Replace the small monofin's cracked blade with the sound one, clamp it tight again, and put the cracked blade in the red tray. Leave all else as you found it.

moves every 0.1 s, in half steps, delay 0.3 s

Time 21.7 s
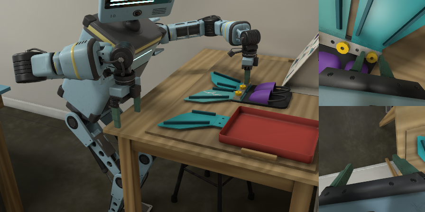C527 R467639501500600500548500588110e392595512 L599668640500600500544500590038e565615709

L500500500500614500500
L500500500500614500500
L500502500500614500500e500498500
L500500500501614498500
L500500500501614498500
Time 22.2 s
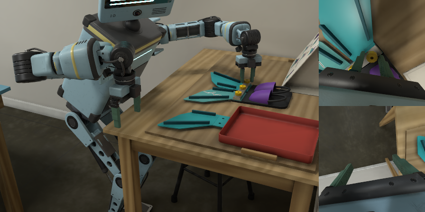C527 R467639501500600500548500588110e392595512 L599668640500600500600500504038e566616709

L500500500500614500500
L500500500500614500500
L500500500501614498500
L500500500501614498500e500496500
L500500500501614498500
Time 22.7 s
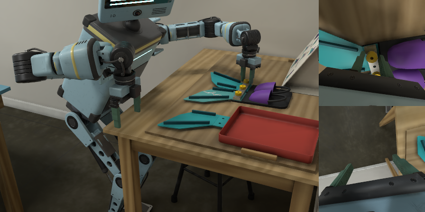C527 R467639501500600500548500588110e392595512 L599668640500600500552500415038e566617709

L502500501501614498500
L500500500502608501462
L500500500500538500500
L500500500500448500500
L500500500500398500500e500496500
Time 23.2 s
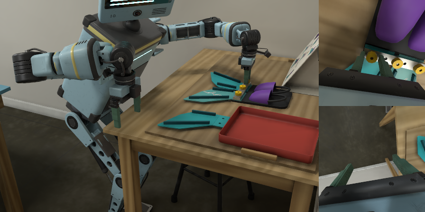C527 R467639501500600500548500588110e392595512 L599668640500600500451500413038e566617710

L500502500499386502500
L500502500499386502500
L500502500499386502500e500496500
L500504500500386500500
L500504500500384500500
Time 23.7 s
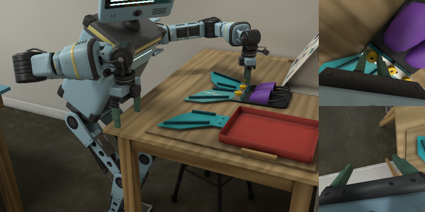C527 R467639501500600500548500588110e392595512 L599668640500600500507500400027e566617709

L500504500499384502500
L500504500497386501500e499494502
L500504500499386502500
L500504500499386502500
L501504498499386502500
